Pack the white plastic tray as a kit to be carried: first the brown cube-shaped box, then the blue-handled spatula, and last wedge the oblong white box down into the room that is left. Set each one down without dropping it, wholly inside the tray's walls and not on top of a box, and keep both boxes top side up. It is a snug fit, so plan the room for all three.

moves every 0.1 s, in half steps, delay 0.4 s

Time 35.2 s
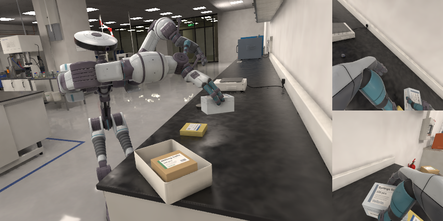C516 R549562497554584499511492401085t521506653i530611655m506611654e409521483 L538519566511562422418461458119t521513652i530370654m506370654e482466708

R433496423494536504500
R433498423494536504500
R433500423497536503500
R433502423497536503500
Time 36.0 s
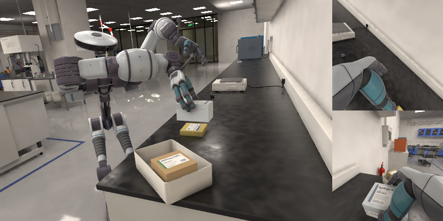C516 R519558463544584468460487409085t521506653i530611654m505611654e396515477 L538519566511562422418461458119t521513652i530370654m506370654e482465708

R434502421497536503500e490476503
R434498421497536501500e496474505
R435502424497536503500e498480506
R441502430497534503500e500490504
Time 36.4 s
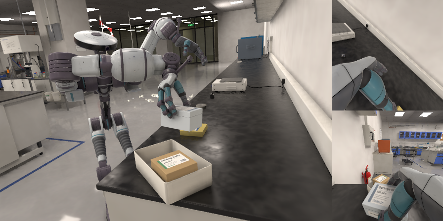C516 R505558445533583456437484424085t521506653i530611654m505611654e392511476 L538519566511562422418461458119t521513652i530370654m506370654e482465708

R460518454497522501500
R481528478497510501500
R495522492499504502500
R501508498
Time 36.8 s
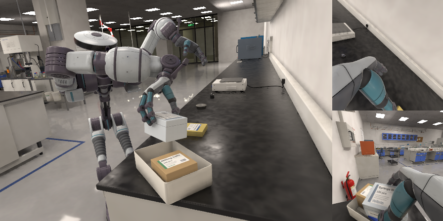C516 R490559427519582446419482444085t521506653i530611654m505611654e390506477 L538519566511562422418461458119t521513652i530370654m506370654e482465708

R499500502
hold
hold
hold
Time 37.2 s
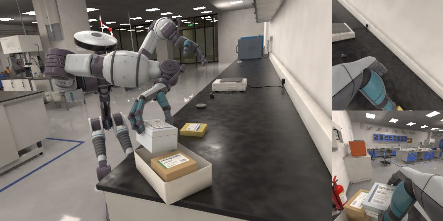C516 R484563420513582444414481453085t521506653i530611654m505611654e390508476 L538519566511562422418461458119t521513652i530370654m506370654e482465708

R504506495
R507512492501502498500
R507514492
R507514492503500499500
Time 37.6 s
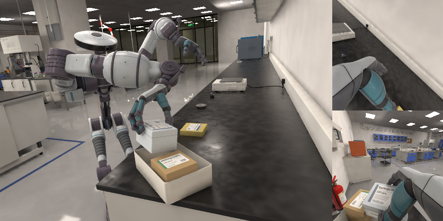C516 R483563420512582444414481453085t521506653i530611654m505611654e390508476 L538519566511562422418461458119t521513652i530370654m506370654e482465708

R504518495
R501520498
R499520502
R499520502
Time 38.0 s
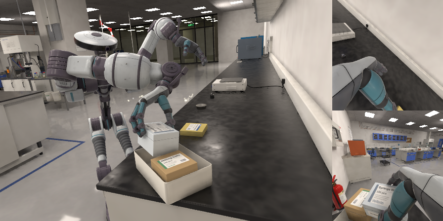C516 R485566419513582444413482454085t521506653i530611654m505611654e391510476 L538519566511562422418461458119t521513652i530370654m506370654e482465708

R500528500
R499536502
R499540502
R497538501
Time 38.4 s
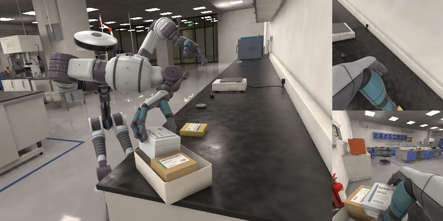C516 R485570419513583445413482453085t521506653i530611654m505611654e392513476 L538519566511562422418461458119t521513652i530370654m506370654e482465708

R499532502
R499526502
R501518503501500498500
R504512501502500494500
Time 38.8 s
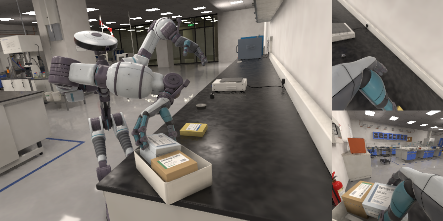C516 R485578419513583445413482453085t521506653i530611654m505611654e393516475 L538519566511562422418461458119t521513652i530370654m506370654e482465708

R506508502507500488500
R507508505508500484500
R505506504508500486500
R503506503505500491500
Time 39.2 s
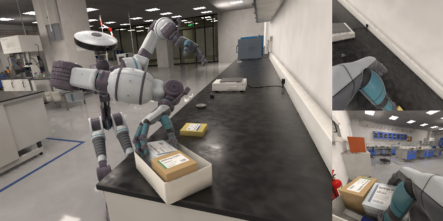C516 R485584419513583445413483453085t521506653i530611654m505611654e393520475 L538519566511562422418461458119t521513652i530370654m506370654e482465708

R501504503
R501502503501500498500
hold
Rt499517500
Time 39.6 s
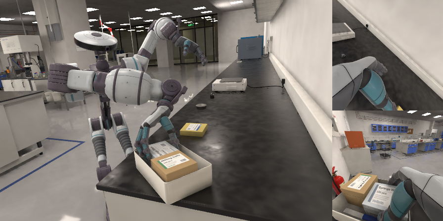C516 R487586420521584449412494453085t521506653i530611654m505611654e390522473 L538519566511562422418461458119t521513652i530370654m506370654e482465708

Rt500513500i500492501m500496500
Rt500504500i500497500m500498500
Rt500499500i500501500m500501500
hold
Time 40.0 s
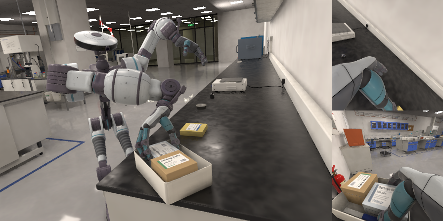C516 R487586420523584450412496453086t521505653i530611655m505611655e389522473 L538519566511562422418461458119t521513652i530370654m506370654e482465708

Ri500501500m500501500
Rt500499500i500501500m500501500
Rt500497500i500503500m500503500
Rt500495500i500505500m500505500
Rt500497500i500503500m500504500
Rm500501500
R498496499
R498480499
R500458500m501501500
R499430502
R493410508
